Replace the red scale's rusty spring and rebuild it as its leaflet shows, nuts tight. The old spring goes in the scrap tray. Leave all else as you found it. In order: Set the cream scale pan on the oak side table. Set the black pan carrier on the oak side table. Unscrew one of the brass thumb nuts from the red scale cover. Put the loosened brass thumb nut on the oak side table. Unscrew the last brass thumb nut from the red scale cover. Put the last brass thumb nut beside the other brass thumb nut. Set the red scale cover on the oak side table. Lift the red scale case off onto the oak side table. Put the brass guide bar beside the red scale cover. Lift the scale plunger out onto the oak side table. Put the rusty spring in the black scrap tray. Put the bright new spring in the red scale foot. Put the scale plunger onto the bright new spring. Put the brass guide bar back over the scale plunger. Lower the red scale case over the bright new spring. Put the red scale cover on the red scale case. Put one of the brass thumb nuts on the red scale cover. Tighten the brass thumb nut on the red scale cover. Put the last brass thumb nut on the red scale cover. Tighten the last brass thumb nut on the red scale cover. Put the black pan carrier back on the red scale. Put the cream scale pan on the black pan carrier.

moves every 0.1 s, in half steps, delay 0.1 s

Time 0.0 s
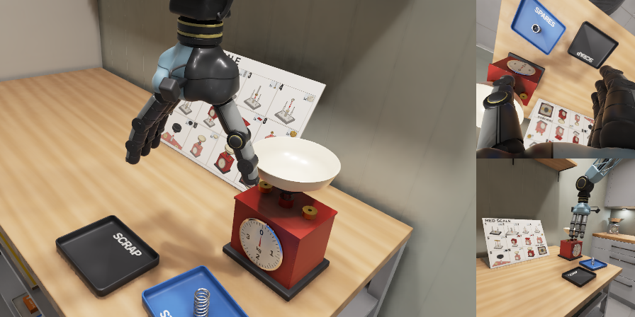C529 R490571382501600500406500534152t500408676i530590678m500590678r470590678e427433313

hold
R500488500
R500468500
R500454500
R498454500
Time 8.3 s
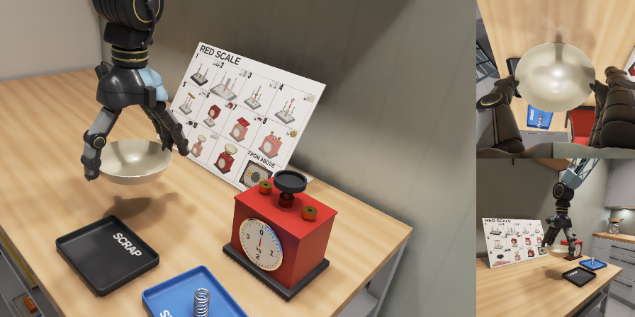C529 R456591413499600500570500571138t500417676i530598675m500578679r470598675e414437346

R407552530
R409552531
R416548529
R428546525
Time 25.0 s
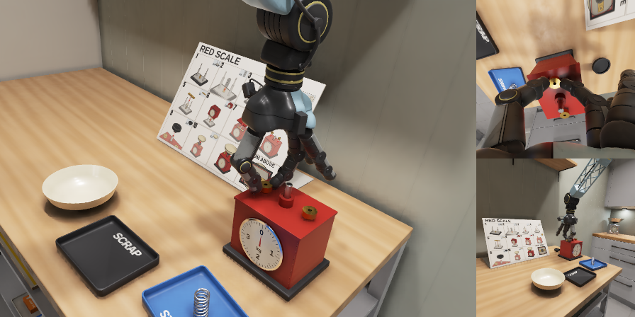C529 R522588396500600500583500555018t500477675i530618663m500518677r470616664e442453344

R500498500502400502500i500492506r500495503
R500498500502400502500i500492505r500499500
R500500500502402500500i500492505m500481492e528506459
R500500500500414500500t500508497i500496502m500487495r500503498
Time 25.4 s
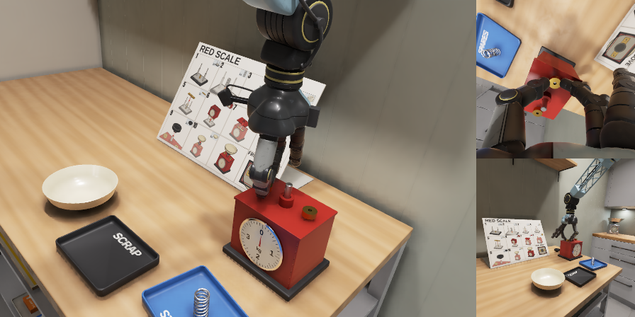C529 R522588396500600500527500596017t500477675i530608669m500518677r470604673e447453337

R500500500500448500500t500502499i500503498m500497499r500503498
Rt500499500i500506497m500501500r500503498
Rt500499500
R502500500500516500500t500499500
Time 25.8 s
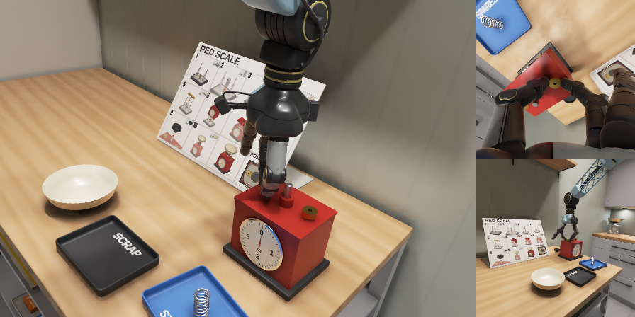C529 R521588396500600500495500600020t500476675i530611668m500519678r470602674e450454332

R502500500500550500500t500499500m500501500
R500500500500582500500t500497500m500503500r500505497
R498498500500598500500t500497500i500500499
R500500500500600500500
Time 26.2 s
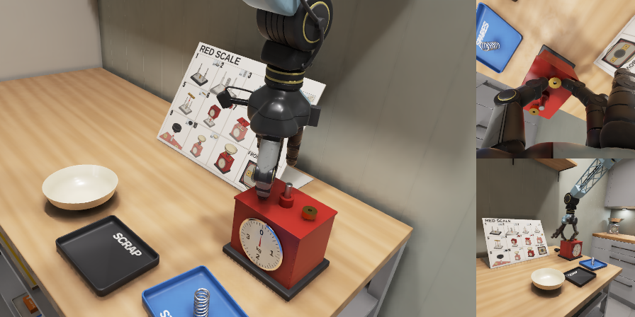C529 R522588396500600500535500594025t500474675i530612668m500522678r470603673e448453335

R500500500498598500500i500504497m500502500r500507495
R500500500498598500500i500513490m500501500r500512491
R500500500498598498500t500503500i500513490m500497500r500518486
R500500498500598498500t500504500m500496500
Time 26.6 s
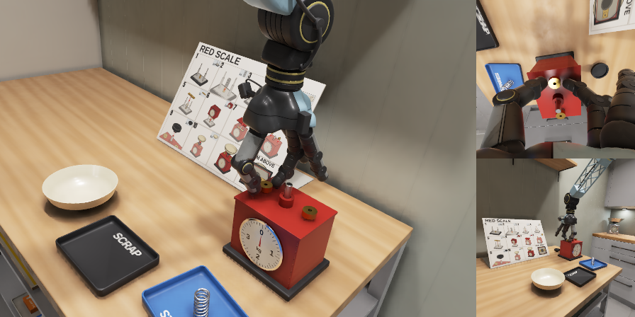C529 R522588396500600500588500548028t500472675i530619662m500524678r470610669e443453342

R500500498500580500500
R500500498500542500500t500504500i500501499
R500500500500492500500t500501500m500497499
R500500500500442500500t500506498i500497503m500489496r500498502
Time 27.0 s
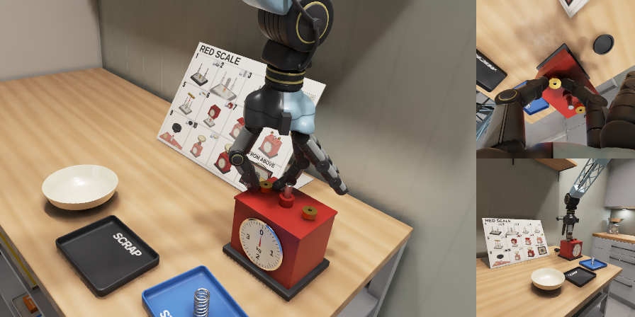C529 R522588395500600500600500506021t500476676i530625657m500520678r470624657e440453348

R500500500500410500500t500511496i500493506m500481493r500493506
R500500500500400500500t500513495i500493506m500480492r500490508
R500498500500400500500t500514495i500492506m500480492r500491507
R500498500500400500500i500492506r500492506e528500459
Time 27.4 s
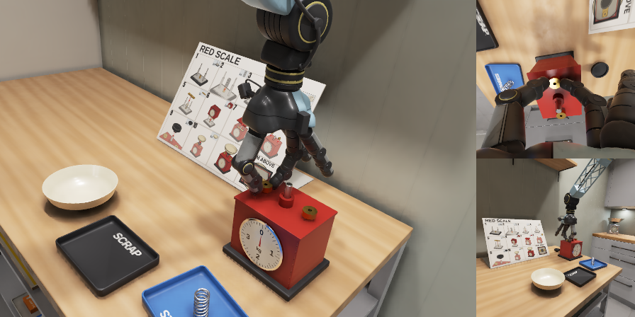C529 R522588396500600500572500569018t500477675i530618663m500518677r470616664e444453341

R500498500502400502500i500492506r500492505
R500498500502402502500i500492505r500492505
R500498500500402500500t500512496i500493504m500483493r500493504
R500498500500430500500t500505498i500499500m500492497r500501500
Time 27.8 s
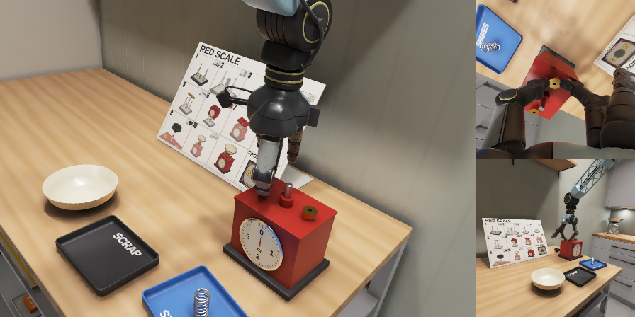C529 R522588396500600500518500598017t500477675i530609669m500518677r470608670e448453335

R500498500500468500500t500499500i500506497m500499500r500505497
Rm500501500
R500500500500504500500t500499500
R500500500500532500500t500499500
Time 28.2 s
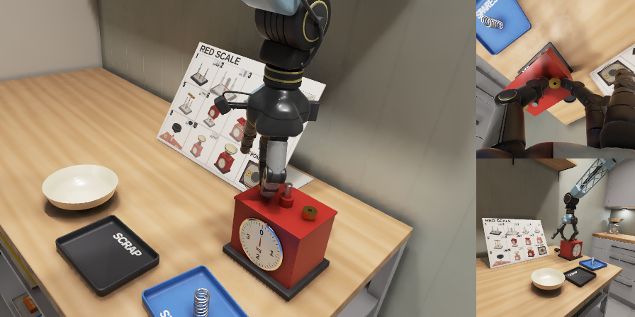C529 R521588396500600500495500600021t500475675i530613667m500520678r470611668e450453332

R502500500500568500500t500498500m500501500
R500500500500592500500t500497500m500502500
R500500500500600500500t500498500m500502499
R500500498500600500500
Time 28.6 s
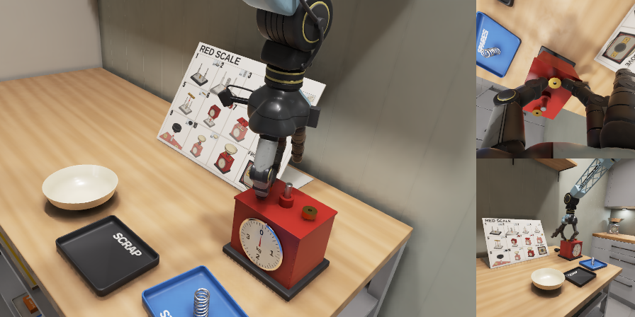C529 R522588396500600500543500590025t500473675i530613667m500521678r470612667e448453336

R500498500498598500500i500503498m500502500r500504497
R500500500498598500500t500501500i500511490m500500501r500513490
R500500500498598498500t500504500m500498501
R500500498500594498500m500497501
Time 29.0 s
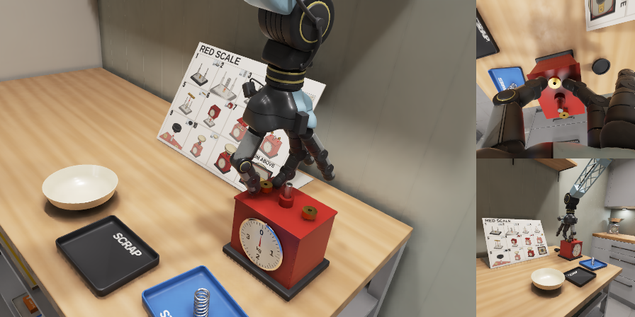C529 R522588396500600500592500540026t500473675i530618662m500523678r470619662e443453343

R500498500500562500500t500499500m500500501
R500500500500520500500t500502499i500500501m500496498r500500499
R500502500500466500500t500507497i500497503m500489495r500497502
R498500500500422500500t500515495i500493506m500479491r500494505
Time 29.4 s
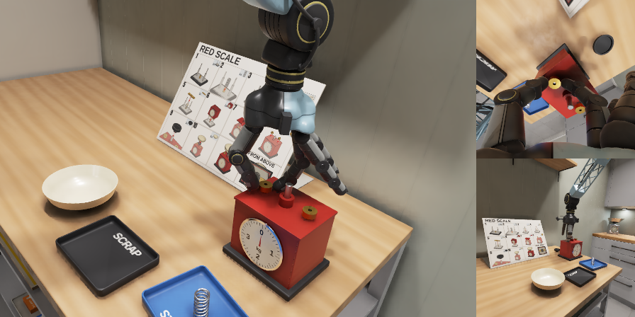C529 R522588396500600500600500508022t500474675i530625657m500520677r470622660e440453348

R500498500500402500500i500491507m500480492r500493505
R500498500500398500500i500492507r500494504
R500498500502400500500i500495503r500496503
R500498500502400500500i500497502r500499501e528502457
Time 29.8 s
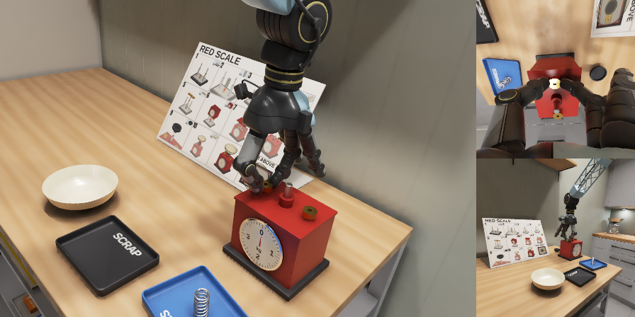C529 R522588396500600500572500569018t500477675i530611668m500518677r470608670e443453342

R500498500500400500500i500496503
R500498500500400500500i500493504
R500498500500414502500t500508498i500496502m500487496
R500498500500450502500t500502499i500501499m500497499
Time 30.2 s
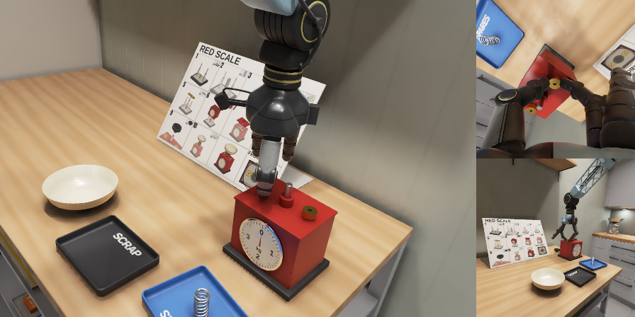C529 R521588396500600500503500600018t500477675i530604673m500518677r470609670e450453333

Rt500499500i500506496m500500499
Ri500505497m500500499
R502500500t500499500m500500499
Rt500499500m500501500
